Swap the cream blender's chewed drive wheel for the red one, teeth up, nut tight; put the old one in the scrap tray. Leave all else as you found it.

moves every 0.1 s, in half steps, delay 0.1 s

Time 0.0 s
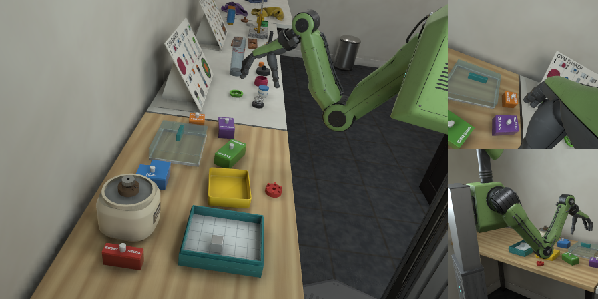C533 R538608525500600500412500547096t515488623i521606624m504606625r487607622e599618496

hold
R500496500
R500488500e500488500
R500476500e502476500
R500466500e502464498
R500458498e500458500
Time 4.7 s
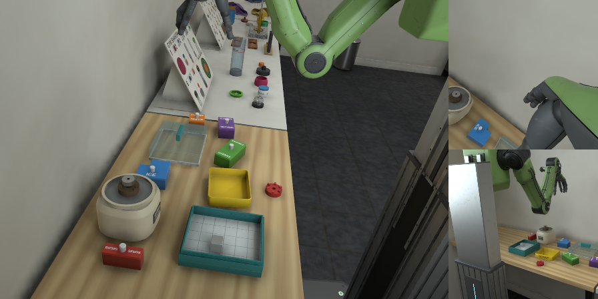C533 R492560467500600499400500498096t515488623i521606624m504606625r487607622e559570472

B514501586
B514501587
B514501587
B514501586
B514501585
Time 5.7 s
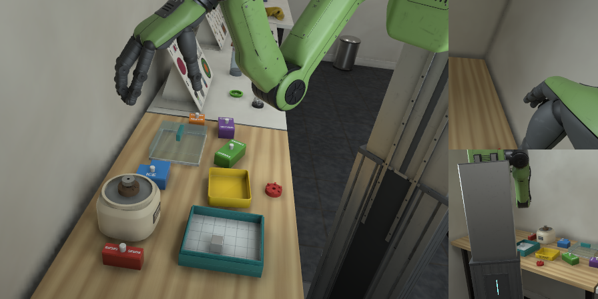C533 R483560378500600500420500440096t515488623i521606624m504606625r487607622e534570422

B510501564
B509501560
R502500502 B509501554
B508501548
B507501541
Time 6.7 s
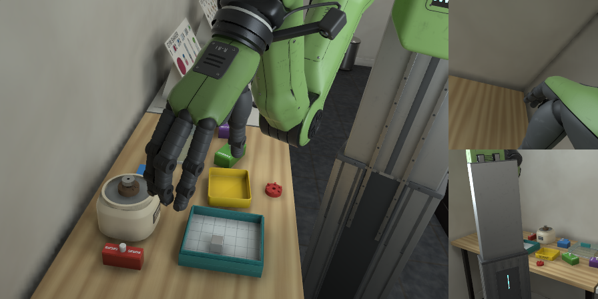C533 R502560331500600500446500416096t515488623i521606624m504606625r487607622e535570389

hold
hold
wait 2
B500500500
hold
Ri501500500m501500500r500484501
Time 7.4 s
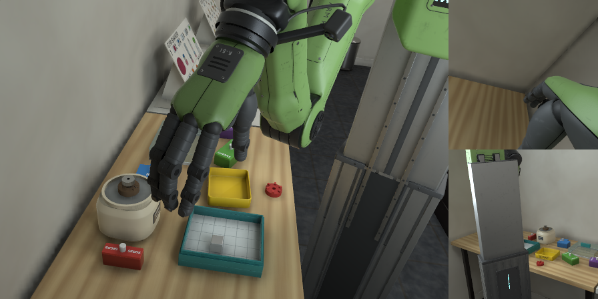C533 R503560330500600500447500415096t515488623i521606624m504606625r487607622e535570388

Ri502500500r500456492
Rm502500500r502438465
Ri502500500r503452448
Rr503478457
Rr501496479
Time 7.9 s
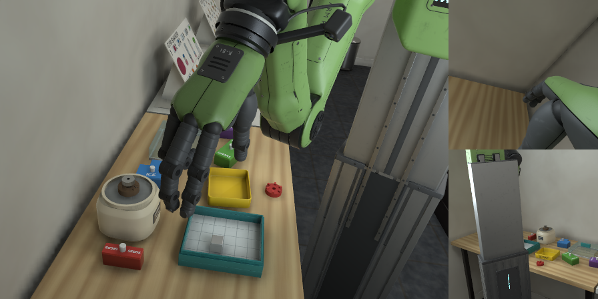C533 R503560330500600500447500415096t515488623i523605624m506606625r489544590e535570388

Rr500499493
R498500502t500502501i500496501m500498500r500500496
R489506513498510500500t500510501i500486501m500489500
R476514528494522501500t500511501i500486501m500488500
R468518545492532499500t500513501i500489500m500488500
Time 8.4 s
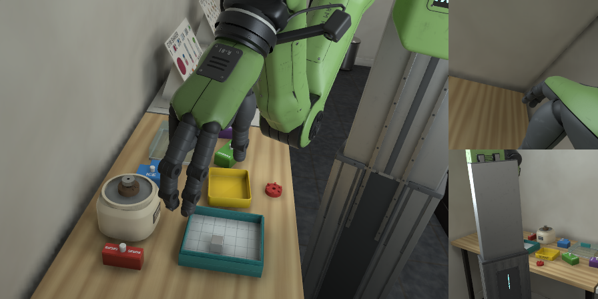C533 R502561331500600499445500417095t515491624i524600626m506603625r490540567e535570390

R465522557494536499500t500512500i500490500m500488500
R464524562498538496500t500512500i500489500m500488500
R465524561500538496500t500512500i500490500m500488500
R467526559500538496500t500504500i500499500m500498500r500500499
R467530559500538496500t501522497i499491499m500490498r500500498
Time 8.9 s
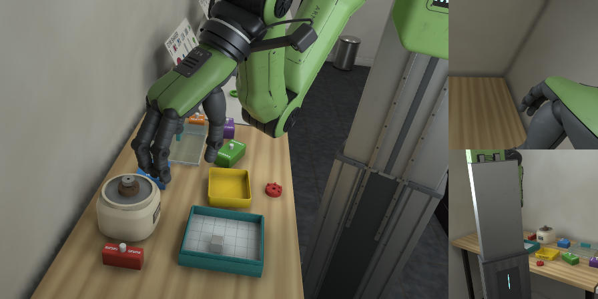C533 R493566344501600495421498439057t515510624i524581626m506583625r490540567e528575406

R467532559502538496500t500503500i500498500m500496500r500500499
R467534559502538496500t500504500i500496500m500496500
R467536555502538496500t499493501i500502500m500501501r500500501
R467538553504538496500
R469538553504538496500
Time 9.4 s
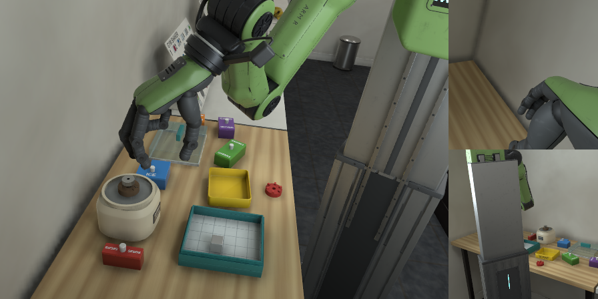C533 R485575360504600494405502469043t515519624i524576626m506577625r490540565e522575424

R469540553504538496500
R469540551504538496500
R468542549504538496500
R470542549504538498500
R470542549504538498500
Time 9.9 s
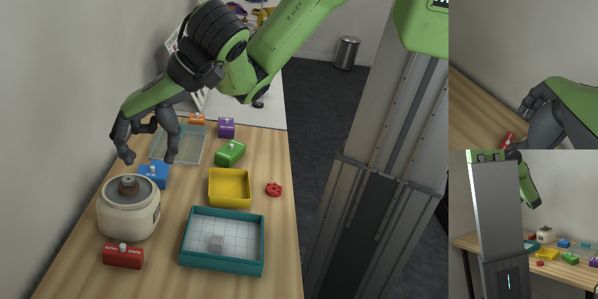C533 R476586373506600495400506504046t515516624i523578625m506577625r490540566e518573436

R472544549504538498500
R472544547504538498500
R472544545504538500500
R472544545504538500500
R472544545504538500500
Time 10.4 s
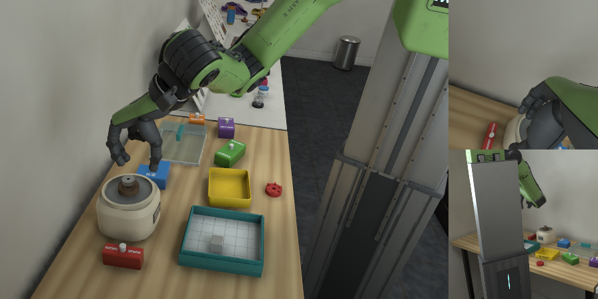C533 R469598385507600496408508538046t515516624i523578625m506577625r490540566e516570443

R474546545504538502500
R474546545504538502500
R474548545504538502500
R474548545504538502500
R474548545504538504500
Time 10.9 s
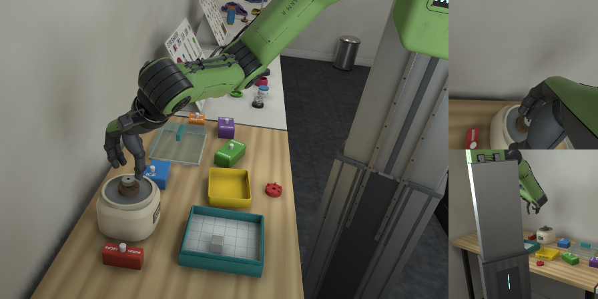C533 R462610397505600498427505568046t515516624i523578625m506577625r490540566e515569445

R476546544504536504500
R480542542504534504500
R485536536504530504500
R489528529504524504500
R494516519502514502500
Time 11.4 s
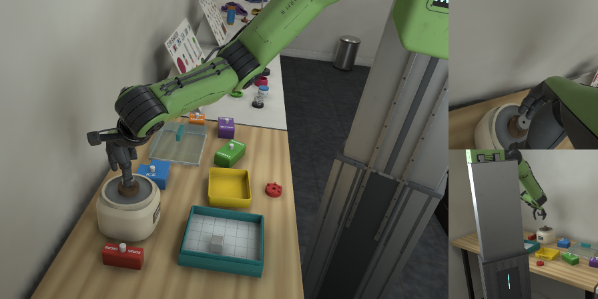C533 R456622408502600500452501588046t515516624i523578625m506577625r490540566e514569443

R499506508
hold
hold
R501504512502504502500t500504500i500498500m500497500
R502510526502508504500t500505500m500498500
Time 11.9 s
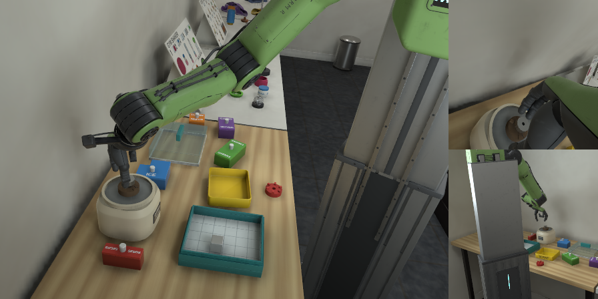C533 R455625410501600501458499591046t515516624i523578625m506577625r490540566e514569443

R503516536503510508500t501515497i500493499m500493498r500501498
R504520540503512508500t500503500i500499500m500498500r499500500
R505524534503512506500t501512497i500494499m500493498r500500498
R504528526500510504500t500493501i500501501m500501501r500500501
R501526514
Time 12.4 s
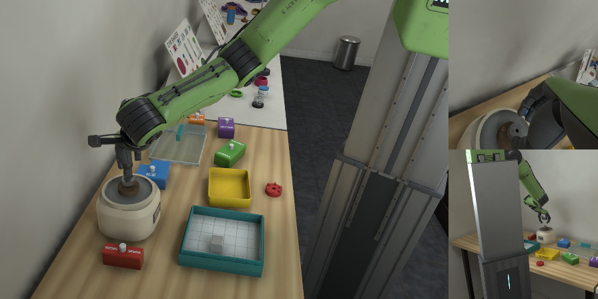C533 R456629419496600504467495594031t515526623i523573625m506572625r490540565e515569447

R500522504498502500500
R500518500
R500516500498500500500t500504500i500495499m500496500
Rt500512500i500487500m500488500
hold
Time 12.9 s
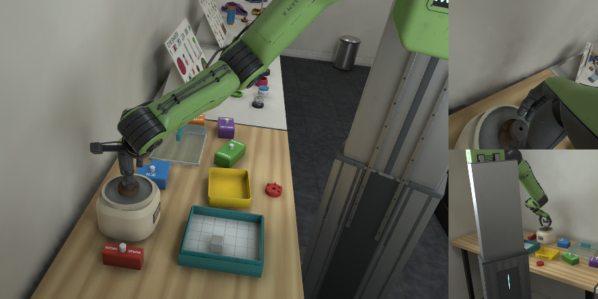C533 R456635421495600503469496595037t515521624i523573626m506572625r490541566e516570446

R500500498500500500500t500506499i500497499m500497499
Rt501516495i499495497m500495496r500500497
Rt502527490i498490495m500490494
R500498500500498500500t503528489i498487495m500487494r500500497
R500498502500490498500t502528489i498485495m499485494r500500497
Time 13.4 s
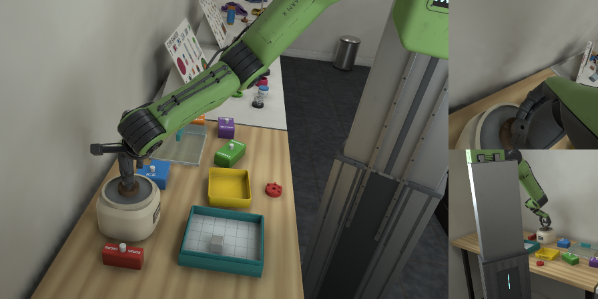C533 R456636420496600502469496595022t516529624i523565625m506566624r490541564e516570446

R500498502500478496500
R500498502500468496500i498486496r500500497
R500498502500464496500m500487495r500500497
R502498502500460496500
R500498500500460498500t498528489r500501497
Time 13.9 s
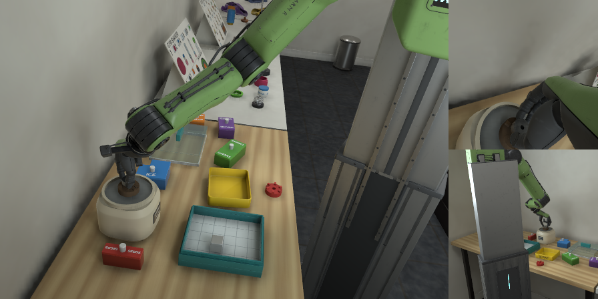C533 R456635420498600502450498587020t519529624i523564625m505564624r490541559e518569451

R500498500500460498500
R498498500500460500500t495528489
R498498498500458500500m501490496r500501499
R498498498500458500500
R498500496500458502500t493528489i499485495r500501499
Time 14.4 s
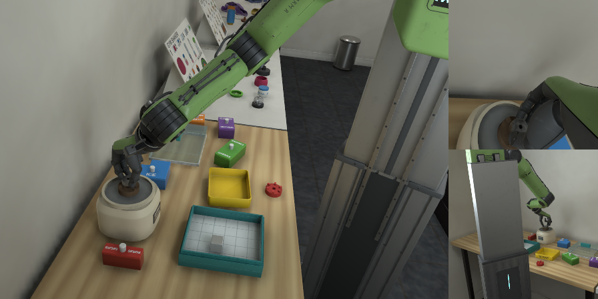C533 R456635421499600501423499564019t521529624i523565625m505562624r490542556e520566461

R498500496500458502500
R498500496500458502500t491528488m501492496
R498500496502460502500
R498500496502464502500
R498500500502470502500t499527489i498487496m500488495
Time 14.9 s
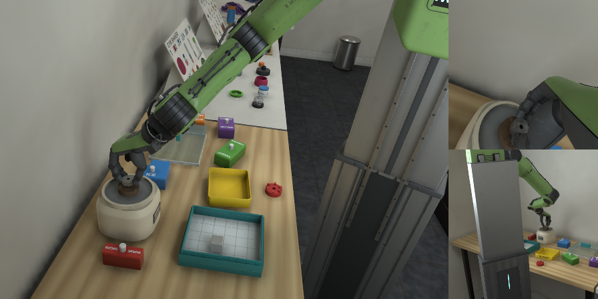C533 R456635421498600502405497532020t514529624i524564625m506564625r490543556e520562470

R500500502500482502500
Rt505528490
hold
hold
R500500500504482500500t506526491i498490497m499488495
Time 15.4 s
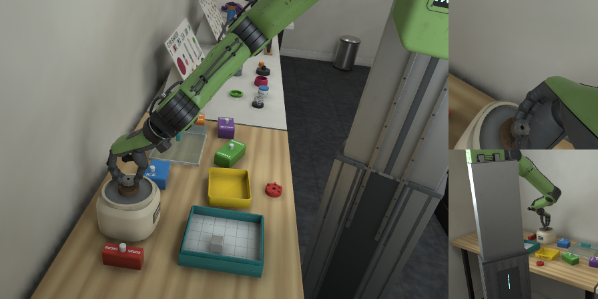C533 R456635420497600502402497518020t510529623i524563625m507565625r490543556e520560473

R500500498510462501500t506524492
R500500498513434505500t506523492i498491497m499489496
R500500498515410509500m499490496
R502500498523396512500t504522492
R504500496532394519500t503522493m500491496
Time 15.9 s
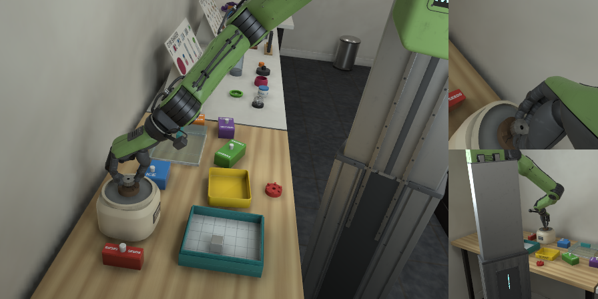C533 R456635421491599508404494474020t514529624i524564625m506564625r490543556e519554479

R506500495534394525500t502521493
R508500497531400529500
R506500499522420526500
R504498500514448519500t501516495i498493498m500494497
R500498498505488506500t500506499i500498500m500499500
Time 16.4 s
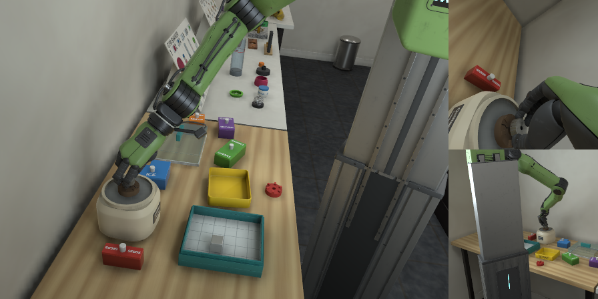C533 R457635420459590514461496408020t515528624i524564625m506563624r490543556e517547484

R498500496497526492500t499500500i500501500m500503501
R493500495490564481500t499498500i500502500m500505502
R492500497484592477500t499498499i500504500m500506501
R492498497478604478500t500497499i500504500m500505500
R494498499476606484500t501494500i500506500m500507500r500498505
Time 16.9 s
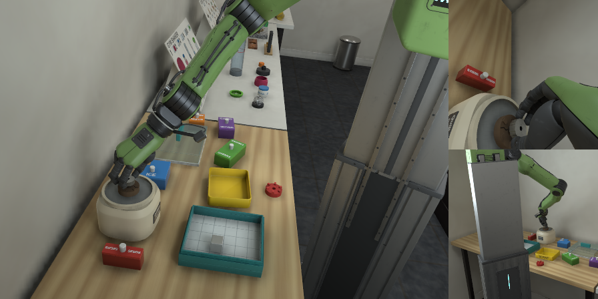C533 R456635420471594521435497424027t514525624i524566625m506566625r490543556e518550482

R494498501477606488500t501495500i500505500r500497506
R496498502477606492500r500498508
R496498504478604496500t500499500r500500506
R496498504480606502500r500500504
R496496504480604506500
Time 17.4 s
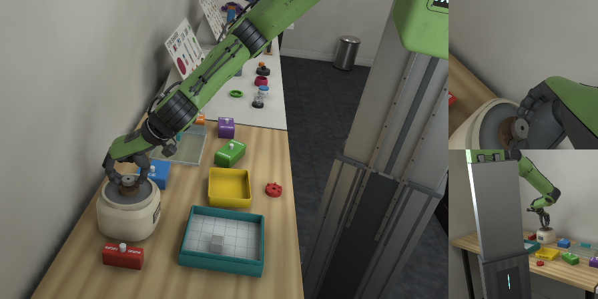C533 R456635420499599512401498511039t515519624i524573625m506573625r490540564e520561470

R500498504483604510500t500501500r500500501
R503498506485604513500
R502498504490606517500
R502498502492604521500
R504500500496604524500t500503500i500497500m500496500
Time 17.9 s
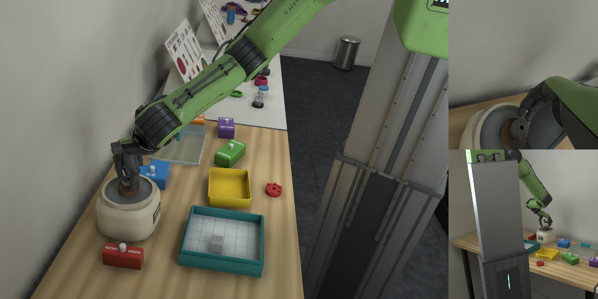C533 R456635420493600498452499588038t515520624i524573625m506573625r490540566e519569453

R506500499501604530500t500504500i500496500m500495500
R506500497505600534500
R504498496507578528500t500503500i500496500m500495500
R502498496506550520500t500503500i500496500m500496500
R500498502500510504500i500496500
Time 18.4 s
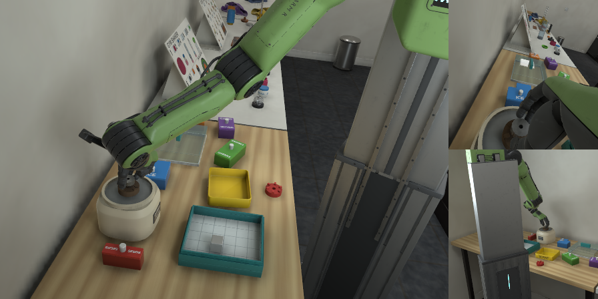C533 R456635420472595514538497592030t515524624i524569625m506568625r490540566e514570434

R500500504497472490500t500503500i499501500m501500500
R497500506494436476500t500503500m500501500
R495500507495410468500t500502500i499498500m500498499
R494500505497396468500t500509498i499493499m500493498r500500498
R496500502501394472500t501515496i499490498m500491497r500500497
